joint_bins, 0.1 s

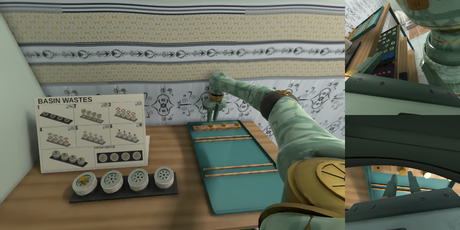R joints 88 70 -80 52 121 -103 32, 483 -644 70, 0 1 -100, -31 -95 -1, 29. L joints 6 20 -21 118 -137 112 -156, 272 37 -18, -35 -82 -45, -53 57 -63, 110. Torso joints 252. Base. Head -43 33. Camera 169 -61 506, 61 -57 -54, -68 -73 0

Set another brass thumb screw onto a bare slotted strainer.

128 128 128 128 128 128 128 66 128 128 128 128 128 128 128 255 128 128 128 128 128 128
